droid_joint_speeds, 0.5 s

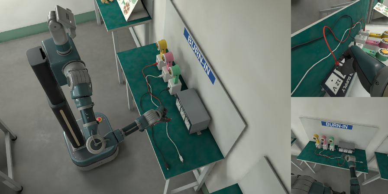R joints -19 60 16 106 79 -54 -103, 471 -414 876, 64 -32 -70, 13 94 -31, 1, tips 15 35 124, 16 57 125, 7 45 62, -10 43 56, -22 42 50. Torso joints 712. Base. Camera 21 -1095 2396, 22 49 -84, 91 -42 0

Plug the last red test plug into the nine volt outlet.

[0.19, -0.04, -0.24, -0.11, -0.05, 0.08, -0.12, 1.00, 0.000, 0.000, 0.000, 0.000, 0.000, 0.000, 0.000, 0.000, 0.000, 0.000, 0.000, 0.000, 0.000, 0.000, 0.000, 0.000, 0.000, 0.000, 0.000]
